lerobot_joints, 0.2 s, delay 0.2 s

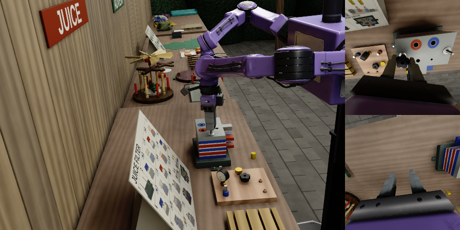R joints 133 69 41 122 -55 -91 80, 425 -297 1032, 1 0 -100, 14 99 0, 38. L joints 101 21 73 91 72 93 15, 500 35 1014, 0 0 -100, -42 -91 0, 34. Torso joints 833. Base. Camera 754 1128 1548, -10 -91 -40, -99 14 -8
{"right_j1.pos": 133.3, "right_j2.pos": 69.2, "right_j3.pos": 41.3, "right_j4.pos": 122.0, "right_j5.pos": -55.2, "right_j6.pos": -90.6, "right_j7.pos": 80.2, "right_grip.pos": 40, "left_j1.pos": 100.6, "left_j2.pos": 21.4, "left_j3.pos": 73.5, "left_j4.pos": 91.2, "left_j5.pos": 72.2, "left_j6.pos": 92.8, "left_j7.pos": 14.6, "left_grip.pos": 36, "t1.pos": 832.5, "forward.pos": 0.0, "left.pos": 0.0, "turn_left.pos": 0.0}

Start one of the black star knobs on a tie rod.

{"right_j1.pos": 133.3, "right_j2.pos": 69.2, "right_j3.pos": 41.3, "right_j4.pos": 122.0, "right_j5.pos": -55.2, "right_j6.pos": -90.6, "right_j7.pos": 80.2, "right_grip.pos": 40, "left_j1.pos": 99.7, "left_j2.pos": 21.4, "left_j3.pos": 73.2, "left_j4.pos": 91.2, "left_j5.pos": 71.8, "left_j6.pos": 91.8, "left_j7.pos": 15.1, "left_grip.pos": 25, "t1.pos": 832.5, "forward.pos": 0.0, "left.pos": 0.0, "turn_left.pos": 0.0}
